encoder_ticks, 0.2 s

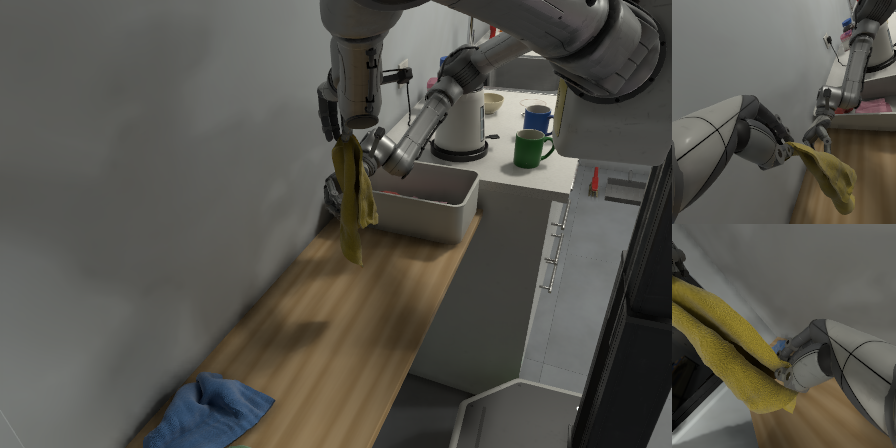R joints 49 36 -88 90 15 15 116, 524 102 221, -50 81 -32, 85 53 0, 0, tips 18 48 132, 28 60 135, 6 60 134, -11 55 131. L joints 117 78 -140 136 -1 -13 100, 506 151 421, 11 -13 -98, -63 76 -18, 0, tips 18 -47 132, 25 -62 136, 6 -60 134, -11 -55 131. Torso joints 926. Camera 139 1014 818, 35 -77 -54, -92 -38 -6
2609,2453,1050,3073,2217,2224,3367,0,18,48,132,28,60,135,6,60,134,-11,55,131,3375,2935,452,3593,2031,1902,3185,0,18,-47,132,25,-62,136,6,-60,134,-11,-55,131,926

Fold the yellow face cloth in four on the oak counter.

2620,2470,1046,3099,2208,2190,3370,0,21,74,119,22,43,127,6,51,130,-11,55,131,3377,2935,444,3579,2029,1928,3170,0,21,-73,118,21,-42,127,6,-52,130,-11,-55,131,926
